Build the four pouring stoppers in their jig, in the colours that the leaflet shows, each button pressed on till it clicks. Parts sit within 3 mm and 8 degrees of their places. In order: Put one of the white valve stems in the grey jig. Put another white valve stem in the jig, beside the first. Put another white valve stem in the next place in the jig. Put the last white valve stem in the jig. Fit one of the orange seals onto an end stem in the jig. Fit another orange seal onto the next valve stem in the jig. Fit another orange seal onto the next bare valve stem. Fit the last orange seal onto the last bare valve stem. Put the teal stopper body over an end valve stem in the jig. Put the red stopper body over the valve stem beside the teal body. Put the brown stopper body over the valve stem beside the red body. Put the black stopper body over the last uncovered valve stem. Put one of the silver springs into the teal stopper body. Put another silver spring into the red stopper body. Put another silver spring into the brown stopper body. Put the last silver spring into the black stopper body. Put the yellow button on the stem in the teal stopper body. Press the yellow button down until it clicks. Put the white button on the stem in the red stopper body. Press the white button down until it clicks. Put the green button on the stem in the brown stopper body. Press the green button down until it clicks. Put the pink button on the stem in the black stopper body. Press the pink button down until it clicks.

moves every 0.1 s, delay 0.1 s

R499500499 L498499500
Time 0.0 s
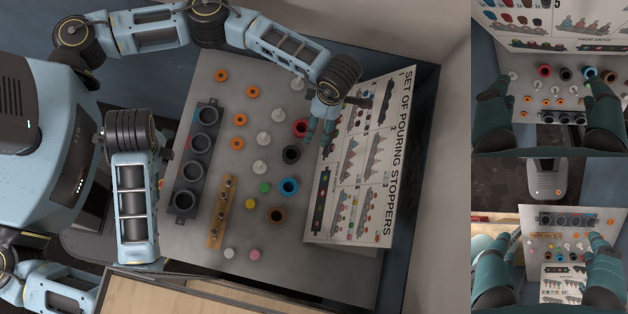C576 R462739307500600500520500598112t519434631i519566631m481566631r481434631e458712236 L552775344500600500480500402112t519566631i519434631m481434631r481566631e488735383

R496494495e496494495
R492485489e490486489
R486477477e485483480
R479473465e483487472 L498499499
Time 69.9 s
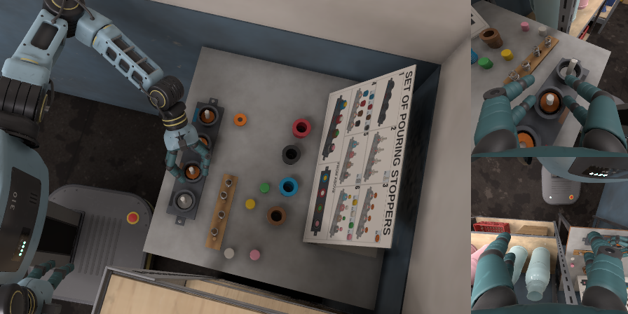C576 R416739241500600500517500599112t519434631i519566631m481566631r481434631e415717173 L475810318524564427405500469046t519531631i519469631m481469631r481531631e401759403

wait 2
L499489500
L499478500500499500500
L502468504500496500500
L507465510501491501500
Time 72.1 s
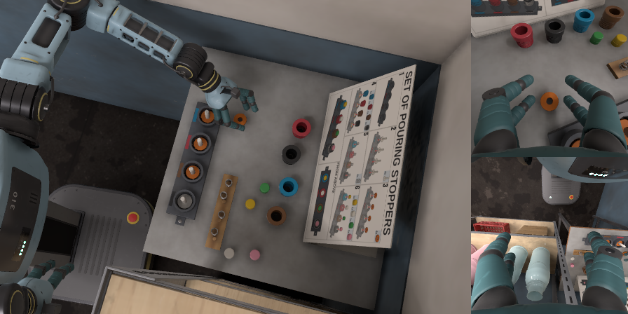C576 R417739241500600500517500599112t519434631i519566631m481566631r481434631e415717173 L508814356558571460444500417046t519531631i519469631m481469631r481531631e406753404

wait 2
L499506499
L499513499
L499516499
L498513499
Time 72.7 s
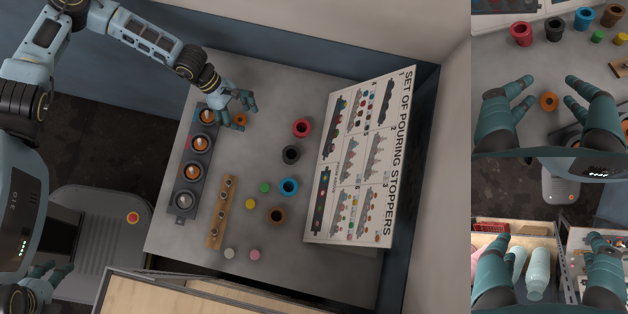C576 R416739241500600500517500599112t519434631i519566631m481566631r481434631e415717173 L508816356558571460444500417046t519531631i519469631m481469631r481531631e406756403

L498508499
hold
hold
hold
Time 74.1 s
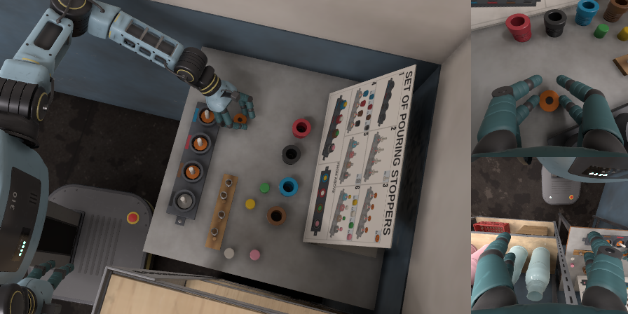C576 R417739241500600500517500599112t519434631i519566631m481566631r481434631e415718173 L507819356558571460444500417019t519517630i519482630m481477631r481523631e406757403

L490471486500510500500
L482469473500516500500
L475473463500521500500
L471477456500523500500
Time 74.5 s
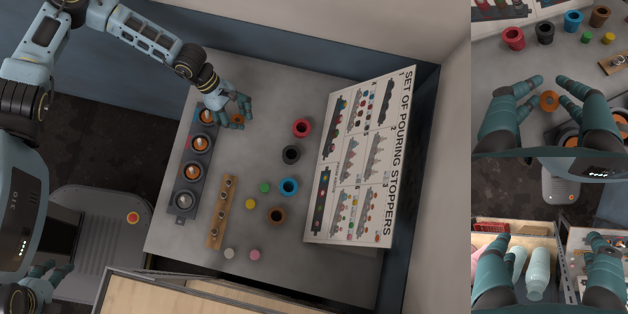C576 R416739241500600500517500599112t519434631i519566631m481566631r481434631e415717173 L504810351553571453434500425017t519516630i519483630m481477631r481523631e407748405

L469482453499523500500
L468483452499524500500
L468485452499524500500
L468485452499524500500
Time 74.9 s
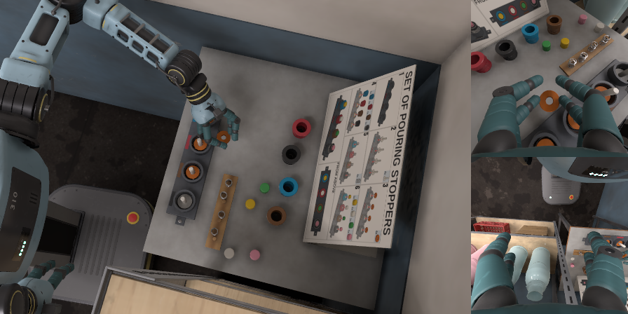C576 R417739241500600500517500599112t519434631i519566631m481566631r481434631e415717173 L493804335539571441416500446017t519516630i519483630m481477631r481523631e407749405

L468486451500524500500
L468486451500524500500
L468486451500524500500
L469488451499524500500
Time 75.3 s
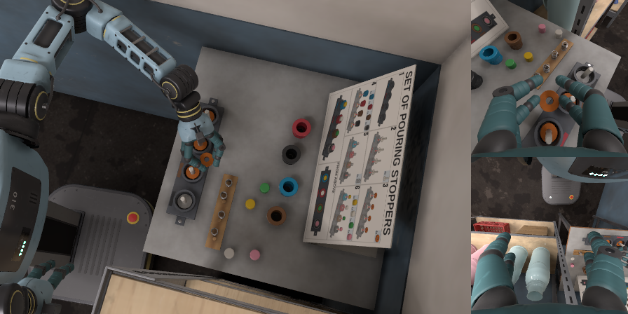C576 R416739241500600500517500599112t519434631i519566631m481566631r481434631e415717173 L482799318521571433404500471017t519516630i519483630m481477631r481523631e410758401

L469492451499524500500
L471497454499522500500
L477503464500518500500
L484509476500514500500
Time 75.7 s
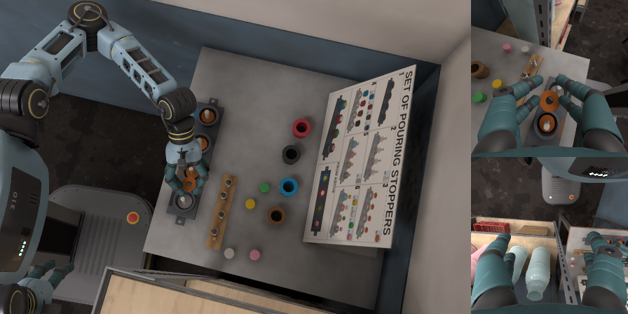C576 R417739241500600500517500599112t519434631i519566631m481566631r481434631e415717173 L471797302502571429400500497017t519516630i519483630m481477631r481523631e417768394

L491510488
L496509495
L498505499500501500500
hold
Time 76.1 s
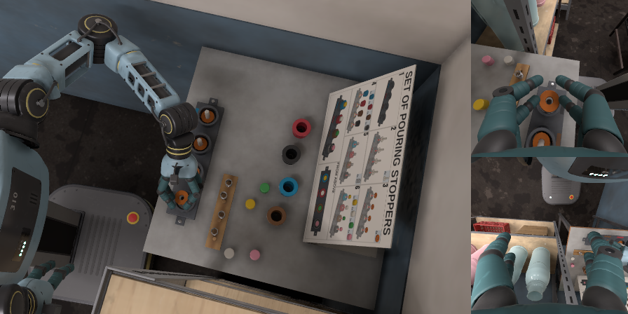C576 R417739241500600500517500599112t519434631i519566631m481566631r481434631e415717173 L468800298495571429400500507017t519516630i519483630m481477631r481523631e419771392

hold
hold
L500505500
L500510500
L500516500
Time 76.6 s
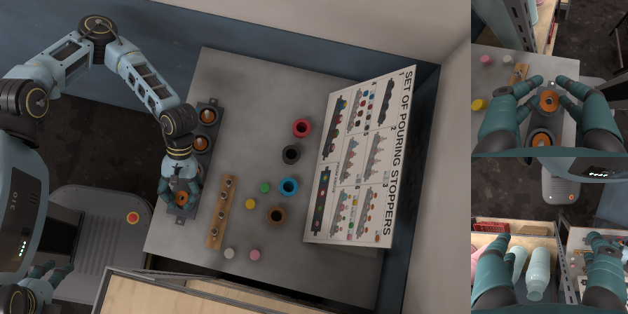C576 R416739241500600500517500599112t519434631i519566631m481566631r481434631e415717173 L468802298495571430400500507017t519516630i519483630m481477631r481523631e418772391

L499518500
L499518500
L499516500500500500500
L499510500
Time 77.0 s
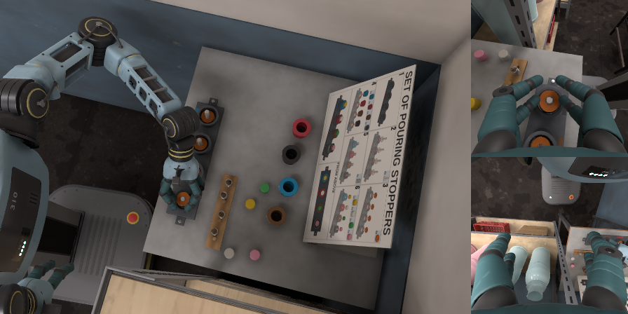C576 R416739241500600500517500599112t519434631i519566631m481566631r481434631e415717173 L469807298495571429400500507017t519516630i519483630m481477631r481523631e417773391

hold
hold
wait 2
Lt500504500i500497500m500502499r500498499
Lt500510501i500491501m500496500r500504500
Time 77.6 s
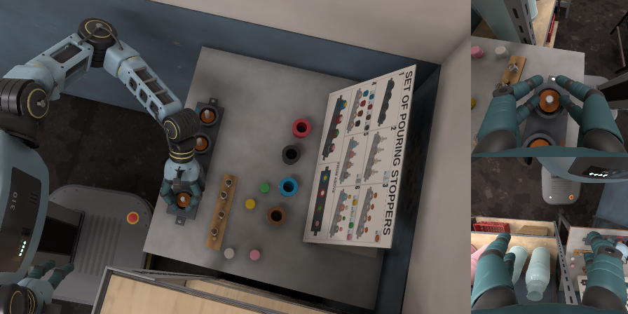C576 R416739241500600500517500599112t519434631i519566631m481566631r481434631e415717173 L469810298495571429400500507017t519516630i519483630m481477631r481523631e417774391

Lt500514501i500487501m500493500r500507500
Li500488501m500493500r500507500
hold
hold
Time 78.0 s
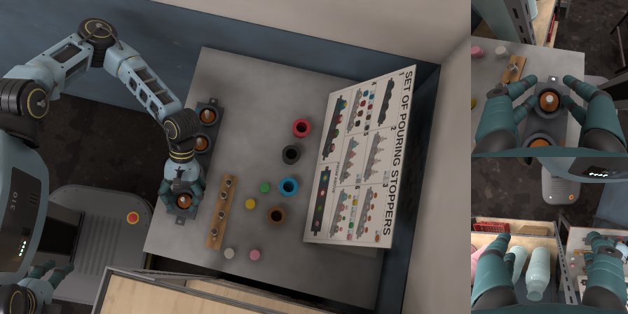C576 R416739241500600500517500599112t519434631i519566631m481566631r481434631e415717173 L469810298495571429400500507042t519530631i519471631m481471631r481529631e417774391

hold
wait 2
L499490500t500508500i500492500m500492500r500508500
L499480500
L503469500500497500500
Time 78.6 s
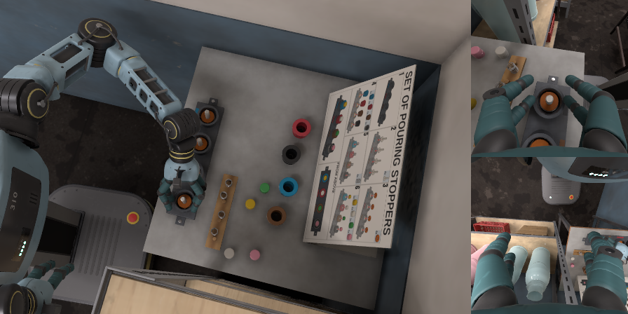C576 R417739241500600500517500599112t519434631i519566631m481566631r481434631e415717173 L469808298495571429400500507053t519535631i519466631m481466631r481534631e417773391

L510465501500494500500
L526469504500490500500
L542476506500487500500
L555488508500485500500
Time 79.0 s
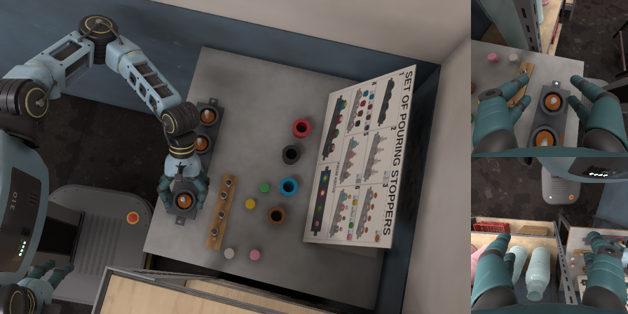C576 R416739241500600500517500599112t519434631i519566631m481566631r481434631e415717173 L474797299500571430400500499061t519539631i519461631m481462631r481538631e421771390

L560498508500484500500
L562505509500483499500
L561508509500483499500
L561509509500483499500
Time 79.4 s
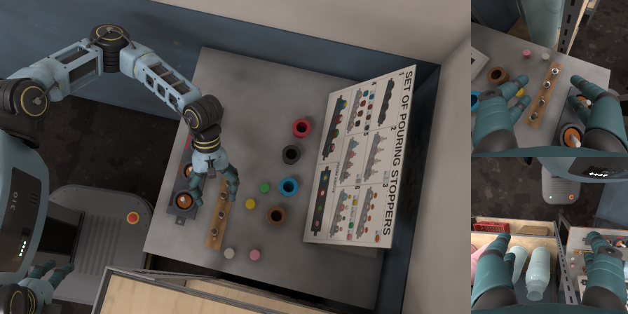C576 R417739241500600500517500599112t519434631i519566631m481566631r481434631e415717173 L495797301513571430402499481061t519539631i519461631m481462631r481539631e429773383

L561510509500483499500
L562511509500483499500
L562511509501483498500
L559512508501483498500
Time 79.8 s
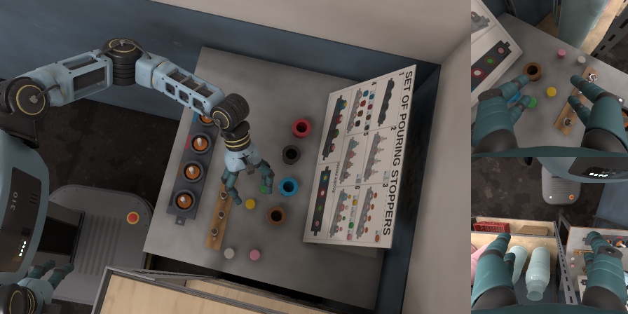C576 R416739241500600500517500599112t519434631i519566631m481566631r481434631e415717173 L518800304525570434407498463061t519539631i519461631m481462631r481539631e437773374

L554512508501484499500
L541513506501487499500
L528513504501491499500
L514511502
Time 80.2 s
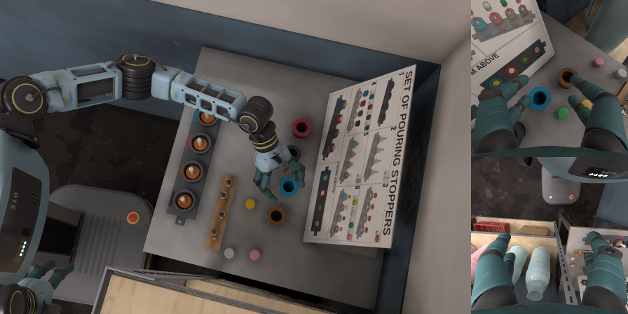C576 R417739241500600500517500599112t519434631i519566631m481566631r481434631e415717173 L535804307536571439415499448061t519539631i519461631m481461631r481539631e444772366

L505509501
hold
hold
L499500500500499499500
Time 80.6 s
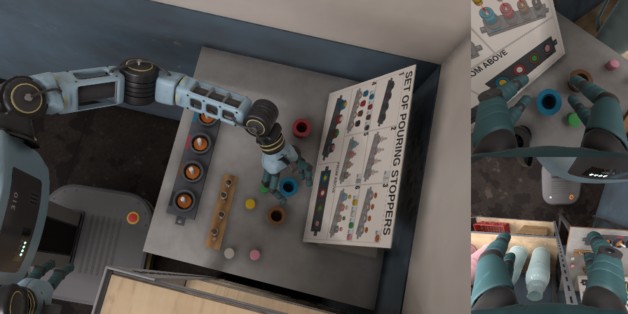C576 R416739241500600500517500599112t519434631i519566631m481566631r481434631e415717173 L538807307538571441416499446061t519539631i519461631m481461631r481539631e444772364

hold
hold
L499508500
L499515500
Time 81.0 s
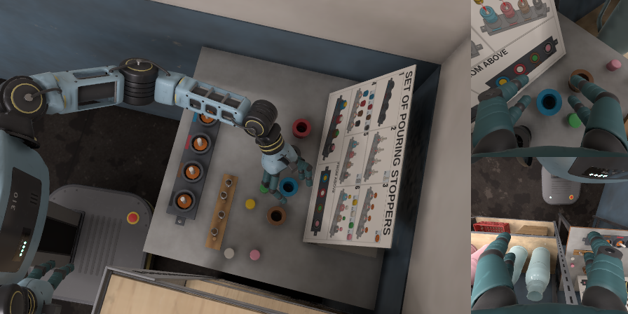C576 R416739241500600500517500599112t519434631i519566631m481566631r481434631e415717173 L538807307539570441417500445061t519539631i519461631m481461631r481539631e444773365

L499518500
L499514500
L499508500
hold
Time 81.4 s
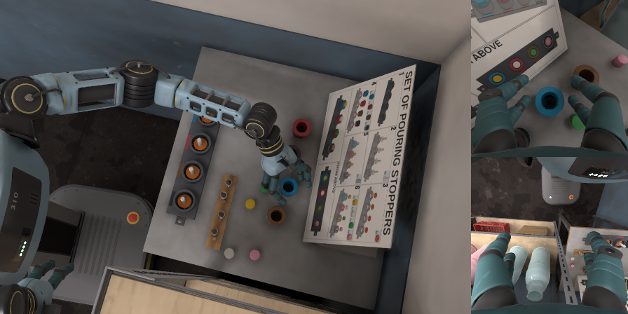C576 R417739241500600500517500599112t519434631i519566631m481566631r481434631e415717173 L538813307539570441417500445061t519539631i519461631m481461631r481539631e444774363

hold
hold
L499500500t500495500i500505500m500505500r500495500
hold
L499500500t500495500m500505500r500495500
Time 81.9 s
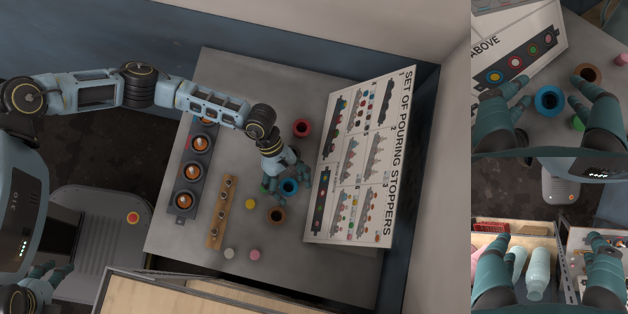C576 R416739241500600500517500599112t519434631i519566631m481566631r481434631e415717173 L538814307539570441417500445055t519535631i519464631m481464631r481536631e444774363

L499500500t500495500i500505500m500505500r500495500
Lt500496500i500505500m500505500r500495500
L498498500t500496499i500506499m500505499r500495499
L494489504t500498500i500503500m500502500r500497500e498501504
L489478509t500496499i500507499m500507499r500493499e494500513
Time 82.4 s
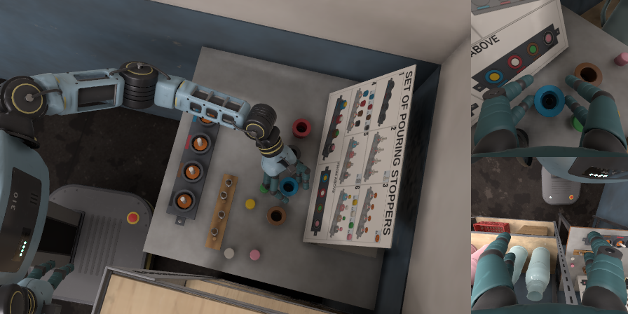C576 R416739241500600500517500599112t519434631i519566631m481566631r481434631e415717173 L538814307539570441417500445045t519530631i519469631m481469631r481532631e444774363

L477472520t500491498i500513497m500515497r500485497
L465471531t500501500i500499500m500502500r500498500
L456475539
L452478543
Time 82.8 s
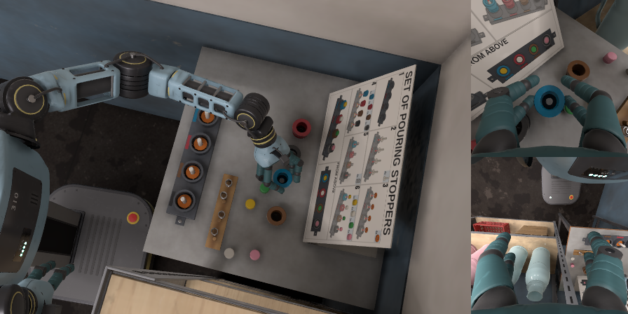C576 R417739241500600500517500599112t519434631i519566631m481566631r481434631e415717173 L530805315540570441417501444034t519526630i519476630m481469631r481531631e435774377

L450482544
L450483544m500503500r500497500
L450484544e453468544
L451484543r500496500
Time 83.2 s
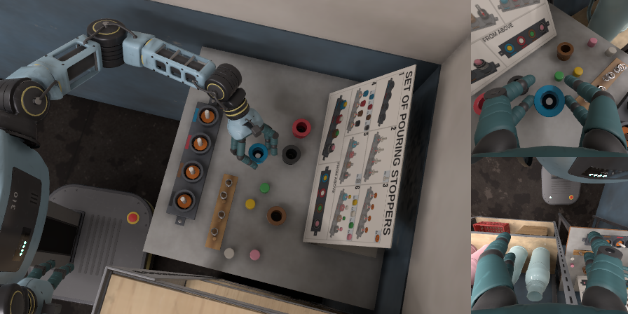C576 R417739241500600500517500599112t519434631i519566631m481566631r481434631e415718173 L514799330540570441417501444043t519530631i519471631m481469631r481531631e419766395

L457486537m500504500
L464488527e469454523
L470490520r500496499e473482511
L471492521e468514502
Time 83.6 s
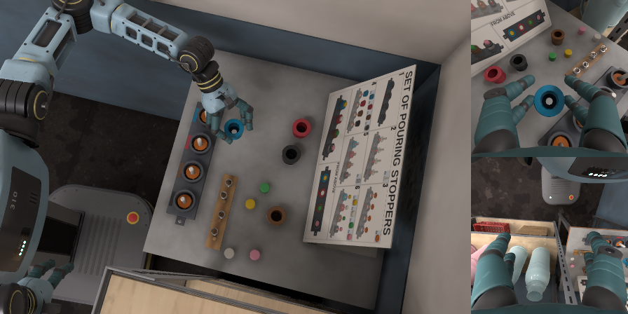C576 R416739241500600500517500599112t519434631i519566631m481566631r481434631e415718173 L500794343540570441417501444043t519530631i519471631m481469631r481531632e406752404

L465493529500501501500m500505499r500495499e460535495
L462497535e456537491
L466504531e463528491
L476510521r500495499
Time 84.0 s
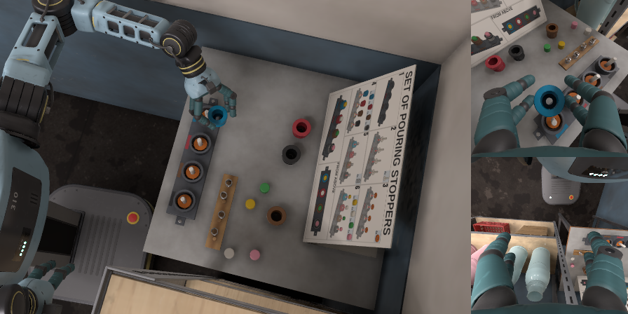C576 R417739241500600500517500599112t519434631i519566631m481566631r481434631e415718173 L489792353539570440416500445043t519530631i519471631m481469631r481531631e392764402

L488512510m500505499
L495509503r500494499
Lm500506499
hold
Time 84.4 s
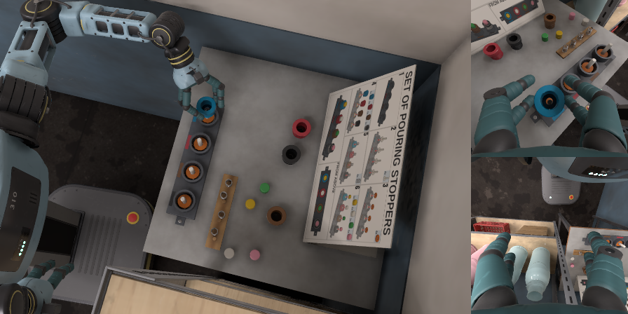C576 R417739241500600500517500599112t519434631i519566631m481566631r481434631e415718173 L485796357539570441416500445043t519530631i519471631m481469631r481531631e388766401

L499500500
Lr500493499
hold
Lm500507499
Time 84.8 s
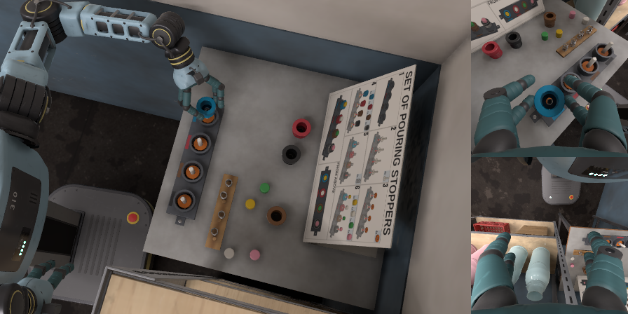C576 R417739241500600500517500599112t519434631i519566631m481566631r481434631e415718173 L485796357539571441416500445043t519530631i519471631m481469631r481531631e389766401

hold
L498501499
L498505499
L498509498r500492498
L498512499
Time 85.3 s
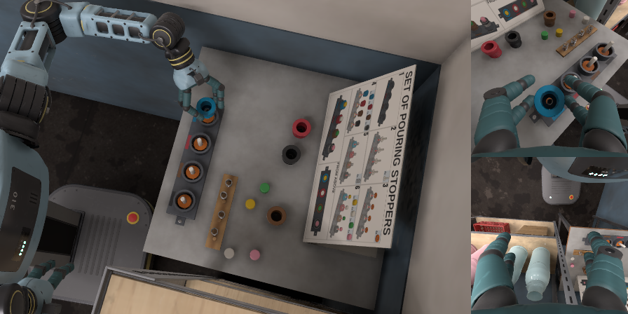C576 R416739241500600500517500599112t519434631i519566631m481566631r481434631e415718173 L485798357539571441416500445043t519530631i519471631m481470631r481530631e388766401

L499514499m500508499
L498519499r500492499
L499521499
L499519499
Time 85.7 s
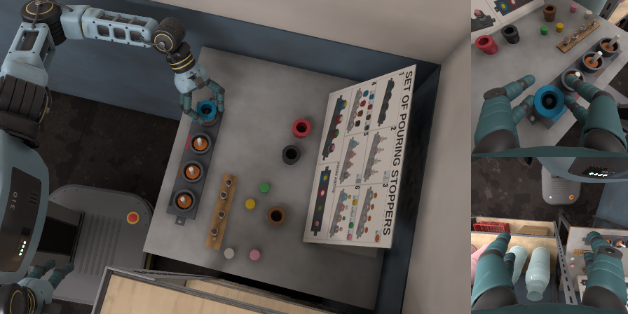C576 R417739241500600500517500599112t519434631i519566631m481566631r481434631e415718173 L485804356539570441416500445043t519530631i519471631m481470631r481530631e388767400

L499513500
hold
hold
L498500499m500509498
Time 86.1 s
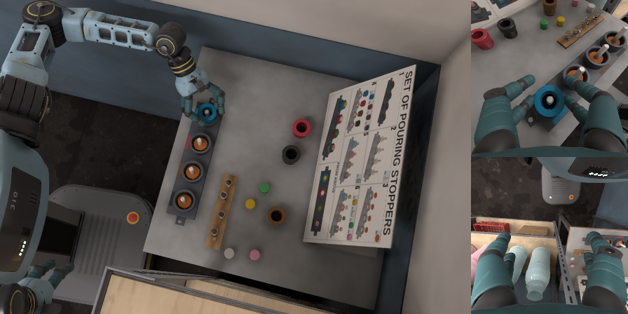C576 R417739241500600500517500599112t519434631i519566631m481566631r481434631e415718173 L485808357539570441416500445043t519530631i519471631m481470631r481530631e388768400

Lr500491498
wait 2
Lt500504500i500496500m500505499r500495499
Lt500509500i500490500m500498499r500502499
Lm500497499r500503499
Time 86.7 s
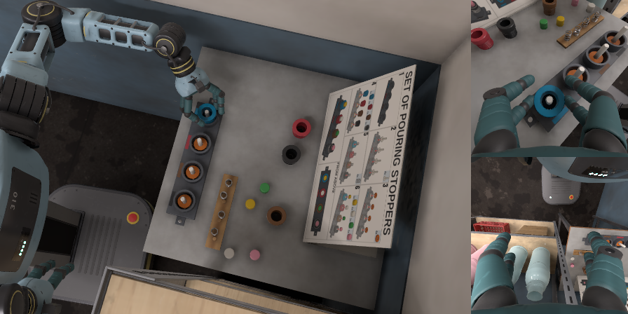C576 R417739241500600500517500599112t519434631i519566631m481566631r481434631e415718173 L485808356539571441416500445050t519533631i519468631m481469631r481531631e387768400

Lm500496500r500505500
Lm500495500r500506500
Lm500494500
Lm500495500r500504500
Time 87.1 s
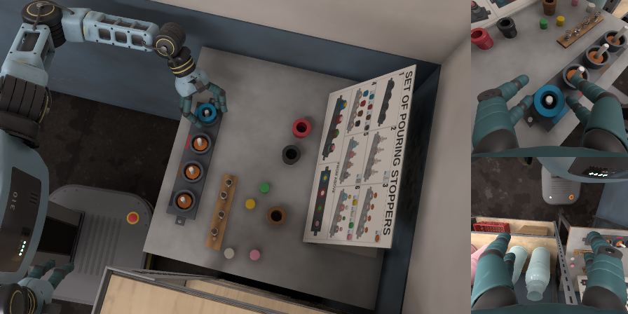C576 R416739241500600500517500599112t519434631i519566631m481566631r481434631e415718173 L485808357539571441416500445061t519538631i519461631m481464631r481536631e387768400

hold
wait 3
Le500509495
Le500517490
L500494499e500517490
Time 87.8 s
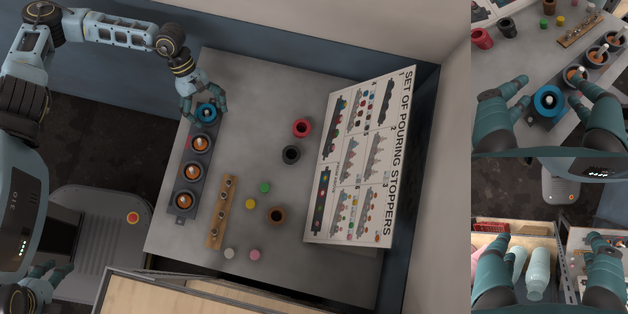C576 R416739241500600500517500599112t519434631i519566631m481566631r481434631e415718173 L485808357539571441416500445061t519538631i519461631m481461631r481538631e387771398

L500485499500499500500e501508495
L503476499501496501500e504498502
L510469498502490503500
L521470497503485505500
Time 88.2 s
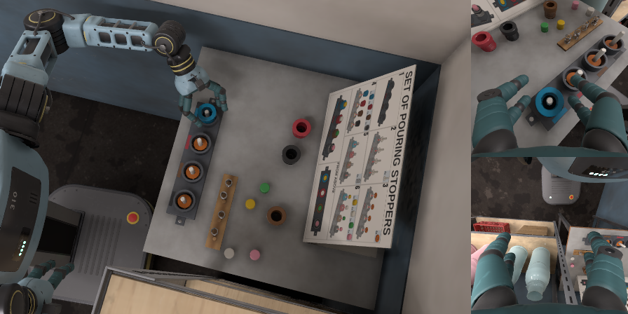C576 R416739241500600500517500599112t519434631i519566631m481566631r481434631e415718173 L485803357540571442418499443061t519538631i519461631m481461631r481538631e389772398

L534477494503481506500
L543488493503480506500
L548496492503479506500
L546501495503480505500
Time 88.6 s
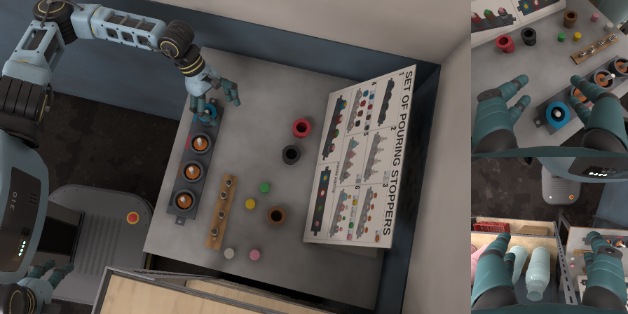C576 R417739241500600500517500599112t519434631i519566631m481566631r481434631e415718173 L498796354545577454432496427061t519539631i519461631m481461631r481538631e403760403

L542503499503480504500
L539504501503481504500
L542506497503481504500
L546507494503481505500
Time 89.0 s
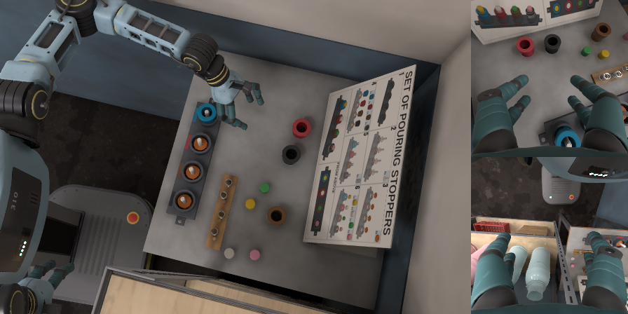C576 R416739241500600500517500599112t519434631i519566631m481566631r481434631e415717173 L513798354549581468451495413061t519539631i519461631m481461631r481538631e416760398

L549508492504480506500
L549508491504479506500
L549508491504478506500
L549508491504478505500
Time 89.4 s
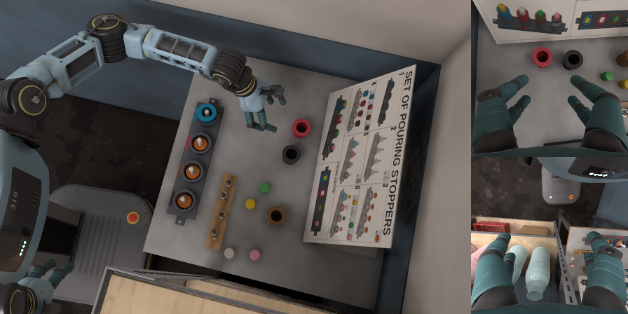C576 R417739241500600500517500599112t519434631i519566631m481566631r481434631e415717173 L530801352548586482474495404061t519539631i519461631m481461631r481539631e434767384

L547509492504479505500
L544510492505481505500
L533511493504485504500
L522511494504489503500
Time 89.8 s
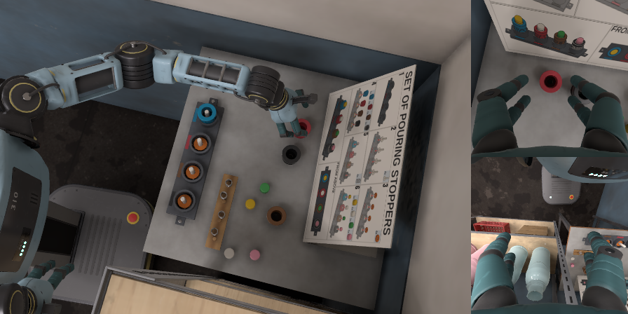C576 R417739241500600500517500599112t519434631i519566631m481566631r481434631e415717173 L546805350544590497498497400061t519539631i519461631m481461631r481539631e449764366

L511509497503493501500
L504507498
L500505499
hold
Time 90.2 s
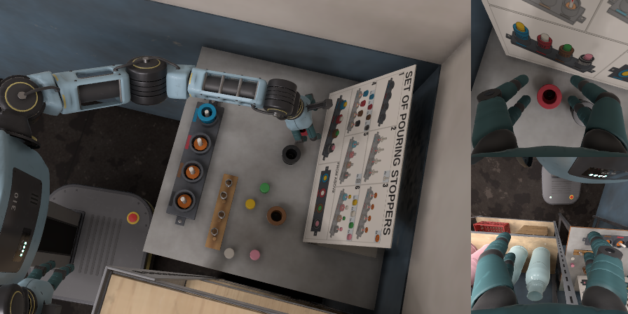C576 R416739241500600500517500599112t519434631i519566631m481566631r481434631e415717173 L551808350542591503506500400061t519539631i519461631m481461631r481539631e452762361

hold
hold
hold
hold
hold
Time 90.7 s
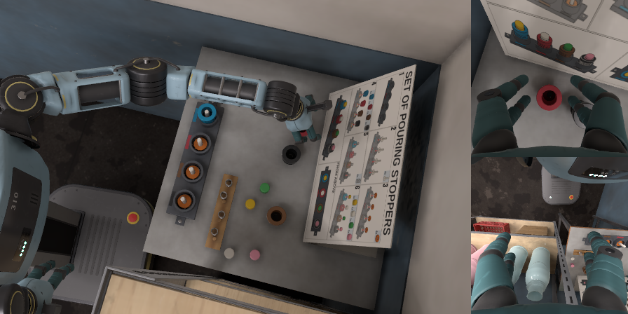C576 R416739241500600500517500599112t519434631i519566631m481566631r481434631e415717173 L551809349542591503506501400061t519539631i519461631m481461631r481539631e452762360

L499507500
L498514500
L498517499
L498514499
L498508499
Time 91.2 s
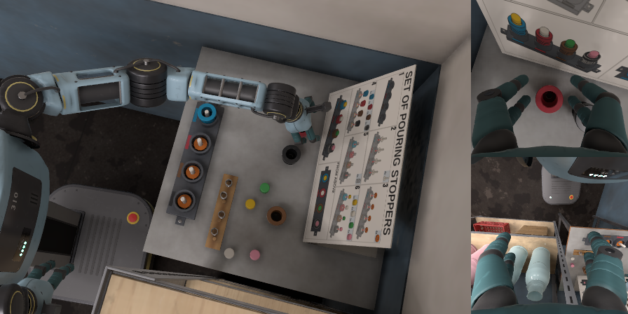C576 R417739241500600500517500599112t519434631i519566631m481566631r481434631e415717173 L551813349542591503506500400061t519539631i519461631m481461631r481539631e451763360

L498503500
hold
hold
hold
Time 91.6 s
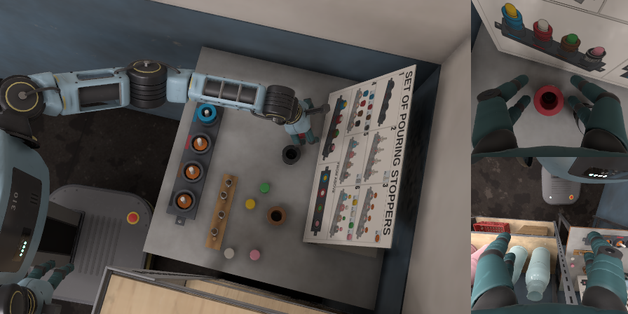C576 R416739241500600500517500599112t519434631i519566631m481566631r481434631e415717173 L550815349542591503506500400061t519539631i519461631m481461631r481539631e451764360

L499500500t500495500i500505500m500505500r500495500
hold
Lt500495500i500505500m500505500r500495500
Lt500495500i500505500m500505500r500495500
Lt500496500i500505500m500505500r500495500
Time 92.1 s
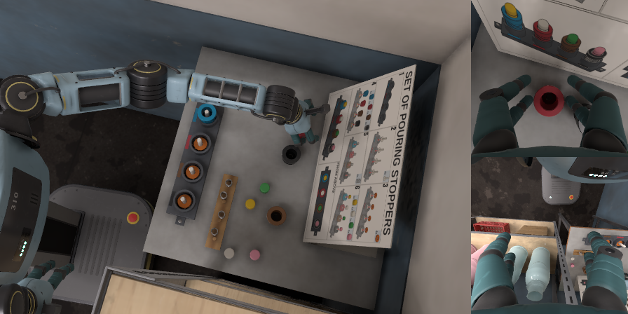C576 R417739241500600500517500599112t519434631i519566631m481566631r481434631e415717173 L551815349542591503506500400051t519533631i519466631m481466631r481533631e451764359

L498497500t500499500i500502500m500502500r500498500
L496487499t500495499i500509499m500509499r500491499
L491476498499501500500t500498500i500504500m500504500r500497500
L477466496499502500500t500493499i500511498m500511498r500489498
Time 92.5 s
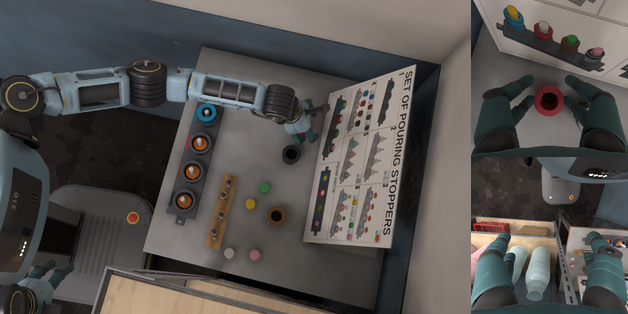C576 R417739241500600500517500599112t519434631i519566631m481566631r481434631e415717173 L550811349542591503506500400040t519528630i519473631m481469631r481530631e451764361

L462463494500503500500t500501500i500498500m500501500r500499500e479509534
L447467492500503500500t500502500e471513539
L440474490500504501500t500504501m500501500
L436481489t500502501
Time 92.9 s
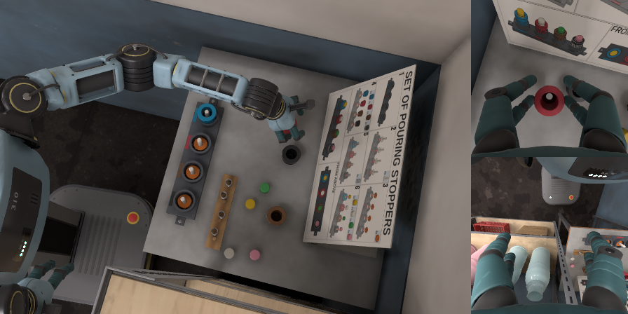C576 R416739241500600500517500599112t519434631i519566631m481566631r481434631e415717173 L535800347544590501502500400041t519529630i519472631m481469631r481531631e441767375

L434485489500504502500m500503500r500498500
L433487489
L433488489500504502500
L433488488499504502500m500503500r500497500
